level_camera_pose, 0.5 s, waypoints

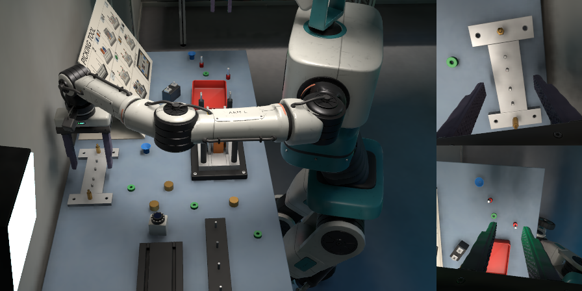R 21 749 1541, 0 100 0, 100 0 -3, 42. L -316 928 1000, 0 100 0, -100 0 -5, 80. Base. Camera 981, 1 65 76, 100 -2 0
R505687635500600500600500497042 L421732500500600500400500495080 B500500500

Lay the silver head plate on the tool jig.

R505687635500600500600500498042 L421741500500600500400500495080
